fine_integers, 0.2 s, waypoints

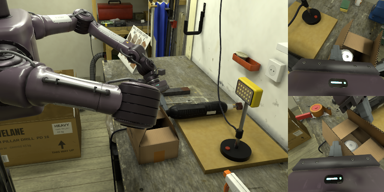R 474 69 171, 45 62 -64, 79 -61 -3, 0. L 615 62 179, 21 -66 -72, -96 -26 -4, 0. Base. Camera 191 -799 765, 31 82 -48, 94 -34 1
47424,6854,17103,-22766,-11032,-10472,0,61519,6211,17943,20383,-15796,8473,0,0,0,0

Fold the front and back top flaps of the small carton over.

50784,6060,15183,-22990,-10823,-10852,0,57894,6018,15236,20235,-15794,7888,40,2,-3,-6
